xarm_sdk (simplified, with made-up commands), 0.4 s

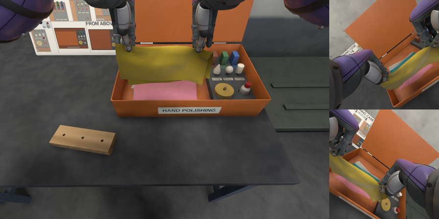R 513 -78 238, 2 0 -100, 100 8 2, 0, tips 15 33 123, 20 46 124, 4 44 124, -13 46 122. L 513 84 239, 2 0 -100, -100 9 -2, 0, tips 15 -36 124, 21 -49 125, 4 -48 124, -12 -46 122. Base. Head 0 54. Camera 172 0 440, 59 0 -81, 0 -100 0
right.set_servo_cartesian([513.2, -78.5, 237.7, 178.8, 0.0, 94.8])
right.set_gripper_position(0)
right.move_thumb(15.2, 33.4, 123.4)
right.move_index(20.0, 46.0, 124.0)
right.move_middle(4.3, 44.0, 124.3)
right.move_ring(-12.9, 46.5, 121.8)
left.set_servo_cartesian([513.4, 84.0, 239.4, -179.1, 0.3, -95.3])
left.set_gripper_position(0)
left.move_thumb(14.8, -36.3, 124.4)
left.move_index(20.9, -48.8, 125.1)
left.move_middle(4.2, -48.0, 124.1)
left.move_ring(-12.4, -46.5, 121.8)
base.move(0.0, 0.0, 0.0)
head.move(0.0, 54.0)

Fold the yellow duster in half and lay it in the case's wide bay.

right.set_servo_cartesian([505.3, -79.4, 209.9, 178.8, 0.0, 94.8])
right.move_thumb(16.4, 46.2, 119.1)
right.move_index(19.6, 37.3, 120.0)
right.move_middle(4.8, 41.9, 122.8)
right.move_ring(-12.9, 46.4, 121.8)
left.set_servo_cartesian([505.8, 83.2, 211.3, -179.1, 0.3, -95.3])
left.move_thumb(16.5, -54.1, 117.9)
left.move_index(19.5, -36.2, 119.9)
left.move_middle(3.9, -45.4, 122.1)
left.move_ring(-12.4, -47.2, 121.8)
head.move(-0.1, 53.9)
